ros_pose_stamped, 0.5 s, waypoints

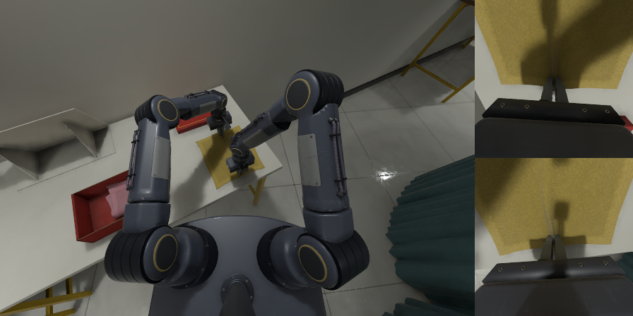R 408 -11 16, 0 1 -100, 41 -91 -1, 4. L 630 85 16, 1 0 -100, -41 91 0, 5. Base. Head 0 60. Camera 40 0 777, 50 0 -87, 0 -100 0
right_pose: {position: {x: 0.4077, y: -0.0113, z: 0.0160}, orientation: {x: -0.978, y: -0.209, z: 0.000, w: 0.004}}
right_gripper: {position: 0.0040}
left_pose: {position: {x: 0.6301, y: 0.0855, z: 0.0157}, orientation: {x: -0.207, y: 0.978, z: -0.001, w: 0.004}}
left_gripper: {position: 0.0050}
base: {forward: 0.0000, left: 0.0000, turn_left: 0.000}
head: {pan: 0.000, tilt: 1.045}

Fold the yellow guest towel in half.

right_pose: {position: {x: 0.4074, y: -0.0126, z: 0.0317}, orientation: {x: -0.978, y: -0.209, z: 0.002, w: -0.001}}
right_gripper: {position: 0.0045}
left_pose: {position: {x: 0.6298, y: 0.0860, z: 0.0312}, orientation: {x: -0.207, y: 0.978, z: 0.000, w: -0.001}}
base: {forward: 0.0001, left: 0.0000, turn_left: 0.000}
head: {pan: 0.000, tilt: 1.044}
